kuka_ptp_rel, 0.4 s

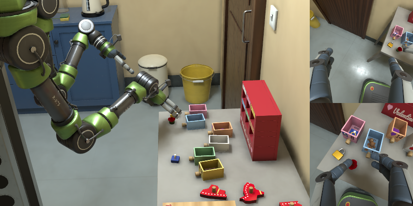R joints -40 13 91 21 -65 93, 553 152 70, 61 5 -79, 31 -93 18, 44, tips 0 -31 145, 12 30 146, -12 31 146. L joints 55 -11 139 63 -115 67, 387 395 201, 63 13 -77, 20 -98 0, 126, tips 0 75 145, 12 -74 147, -12 -74 147. Torso joints 586. Base. Camera 309 -1229 920, 10 86 -50, 99 -15 -6

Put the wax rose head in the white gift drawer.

R: PTP_REL {A1 -0.35, A2 -0.05, A3 -1.93, A4 0.26, A5 2.17, A6 -1.16}
R: GRIP(35.6)
R: SET_thumb({thumb_x 0.0, thumb_y 1.4, thumb_z -0.3})
R: SET_index({index_x 0.0, index_y -1.0, index_z -0.3})
R: SET_middle({middle_x 0.0, middle_y -2.1, middle_z -0.5})
